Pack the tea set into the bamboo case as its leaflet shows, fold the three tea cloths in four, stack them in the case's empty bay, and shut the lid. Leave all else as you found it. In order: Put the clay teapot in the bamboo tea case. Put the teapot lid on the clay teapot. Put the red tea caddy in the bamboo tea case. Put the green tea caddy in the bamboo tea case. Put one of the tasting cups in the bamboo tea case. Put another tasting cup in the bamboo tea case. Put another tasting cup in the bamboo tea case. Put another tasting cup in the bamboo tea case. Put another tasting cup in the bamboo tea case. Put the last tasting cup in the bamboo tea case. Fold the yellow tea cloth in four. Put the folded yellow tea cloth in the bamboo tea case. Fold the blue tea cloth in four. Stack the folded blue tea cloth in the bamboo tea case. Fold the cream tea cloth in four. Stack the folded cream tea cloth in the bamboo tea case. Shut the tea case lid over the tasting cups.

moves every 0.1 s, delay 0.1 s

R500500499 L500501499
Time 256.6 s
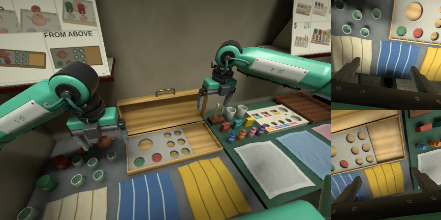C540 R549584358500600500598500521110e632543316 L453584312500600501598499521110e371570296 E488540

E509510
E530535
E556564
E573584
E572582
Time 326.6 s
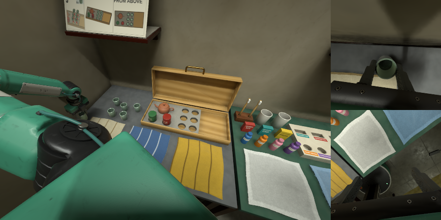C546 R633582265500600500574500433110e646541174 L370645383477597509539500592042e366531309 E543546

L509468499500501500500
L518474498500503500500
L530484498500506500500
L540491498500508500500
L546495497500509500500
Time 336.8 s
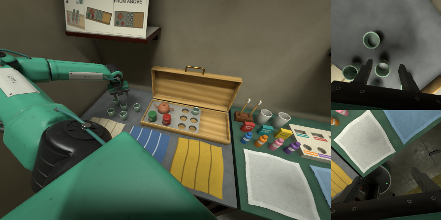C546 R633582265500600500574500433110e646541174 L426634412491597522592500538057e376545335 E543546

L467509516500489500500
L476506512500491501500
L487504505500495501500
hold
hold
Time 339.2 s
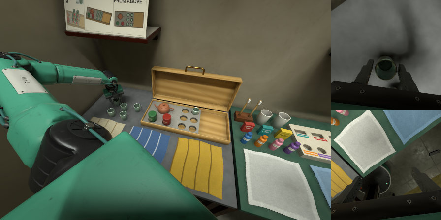C546 R633582265500600500574500433110e646541174 L413648419487597521585500552054e379548339 E543546

hold
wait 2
L500500499500500499497
hold
L499500499500500500497
hold
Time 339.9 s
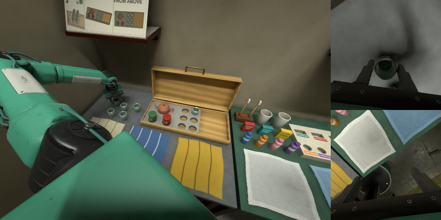C546 R633582265500600500574500433110e646541174 L413648419488597521585500552051e379547339 E543546

L500500499500500500497
hold
L500500499500500500497
hold
L499501500500500500497
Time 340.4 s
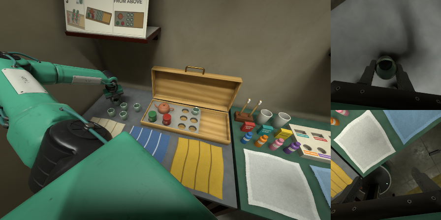C546 R633582265500600500574500433110e646541174 L413648419487597521585500552043e379547339 E543546

hold
hold
L500501499
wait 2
L500493499
L501484499
L501472499
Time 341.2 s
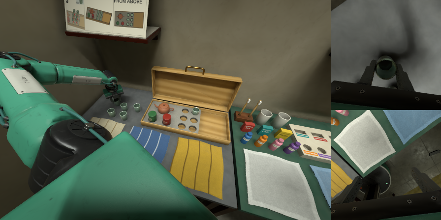C546 R633582265500600500574500433110e646541174 L413647419487597521585500552042e379547338 E543546

L502466498e493492489
L508468494500501500500e493494489
L515474489500502500500
L526483482500504500500
L534489476500505500500
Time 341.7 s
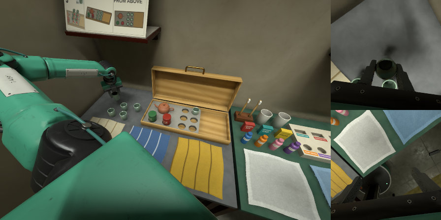C546 R633582265500600500574500433110e646541174 L417632417488597521586500551042e376543334 E543546

L538493473500505500500
L538494472500505500500
L538494473500505500500
L538494473500505499500
L538493473500505499500
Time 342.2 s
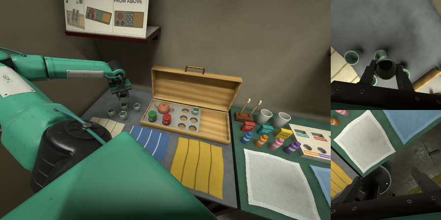C546 R633582265500600500574500433110e646541174 L433627405489597522590500544042e376543334 E543546

L538494473499505500500
L540495476499505500500
L542496480500505500500
L543497484500505500500
L544497488500505500500
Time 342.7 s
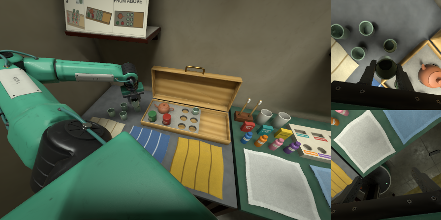C546 R633582265500600500574500433110e646541174 L454624393491597523593500536042e380548340 E543546

L545498489500505499500
L546498489500505499500
L546498489500505500500
L545498489500505500500e534526526
L545498489500505500500e537523525
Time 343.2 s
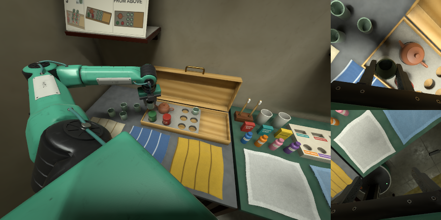C546 R633582265500600500574500433110e646541174 L480622386494597523596500526042e393563354 E543546

L545498491501504500500
L544503496500504500500
L543506504500504500500
L541509512500504500500
L541511517500504499500
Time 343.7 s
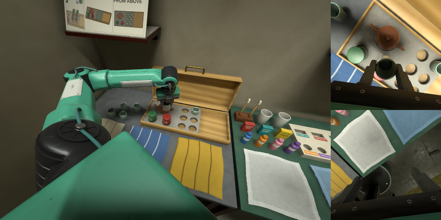C546 R633582265500600500574500433110e646541174 L503623384495597524598500519042e413575365 E543546

L541512519501503499500
L540512519501503500500
L539512519501503500500
L536514517500503499500
L525518512500503499500
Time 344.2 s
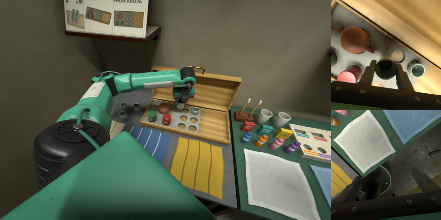C546 R633582265500600500574500433110e646541174 L522628392496597524599500514042e434583371 E543546

L515521507
L506519503
L503514501
L500508501
hold
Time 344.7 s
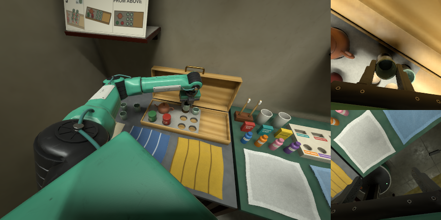C546 R633582265500600500574500433110e646541174 L533637397498597524599500511042e442587371 E543546

hold
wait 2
L499501499
L499503498
L498507498
L498510498
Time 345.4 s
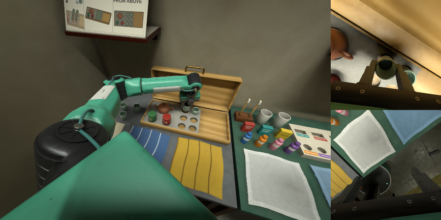C546 R633582265500600500574500433110e646541174 L533638397498597524599500511042e442588371 E543546

L499513498
L499513498
L500511499
L500509499
hold
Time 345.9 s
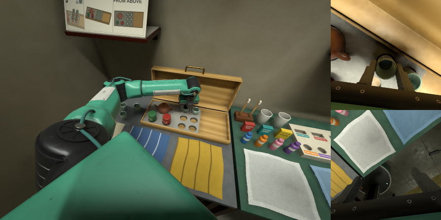C546 R633582265500600500574500433110e646541174 L532644397498597524599500511042e441590370 E543546

hold
hold
L499500499500500500509
hold
hold
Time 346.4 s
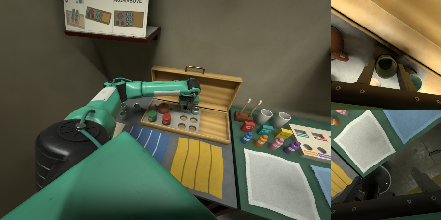C546 R633582265500600500574500433110e646541174 L532645397498597524599500511051e442590370 E543546

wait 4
L500494499
L499486499
L498477498
L495472496499499500500
L485473490497497500500
